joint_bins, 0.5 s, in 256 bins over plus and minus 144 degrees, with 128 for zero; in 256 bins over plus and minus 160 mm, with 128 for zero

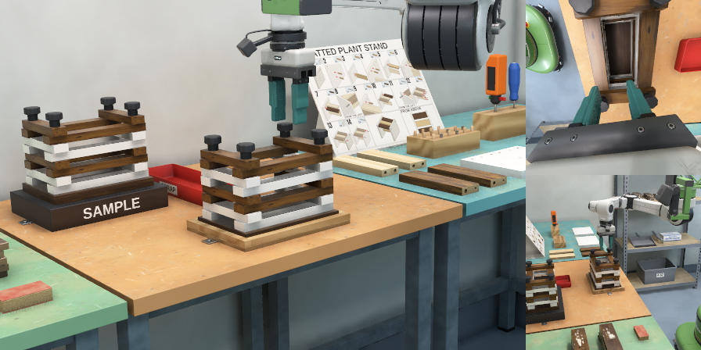R joints 55 93 -85 107 -86 94 -50, 752 -9 1010, 0 0 -100, 98 21 0, 44. Torso joints 387. Base. Camera -577 856 1280, 83 -50 -23, -52 -85 -3

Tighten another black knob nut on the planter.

133 126 129 130 127 129 74 119 128 128 128 128
